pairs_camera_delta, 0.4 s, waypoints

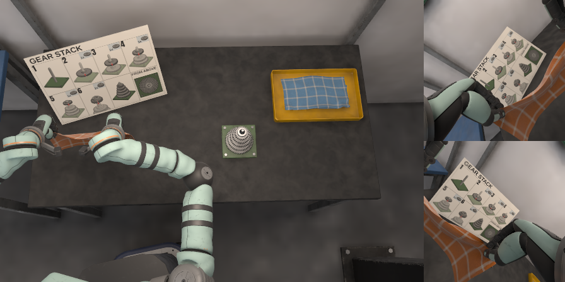R -289 -37 1170, -2 24 97, -3 -97 24, 0, tips 14 29 104, 17 42 105, 3 41 105. L -484 -31 1165, -2 25 97, 4 97 -25, 0, tips 13 -28 104, 18 -38 104, 4 -38 104. Base. Camera 1399, 2 -27 -96

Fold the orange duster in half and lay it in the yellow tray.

R: position x=+2 y=+0 z=+0 rotation rx=+0.0 ry=-0.1 rz=+0.0 thumb thumb_x=+1 thumb_y=+15 thumb_z=-5 index index_x=-1 index_y=-8 index_z=-4 middle middle_x=+1 middle_y=-5 middle_z=-3 | L: position x=+2 y=+0 z=+0 rotation rx=+0.0 ry=-0.1 rz=+0.0 thumb thumb_x=+2 thumb_y=-15 thumb_z=-5 index index_x=-1 index_y=+9 index_z=-5 middle middle_x=+0 middle_y=+4 middle_z=-2 | base forward=+11 left=-101 turn_left=-1.7
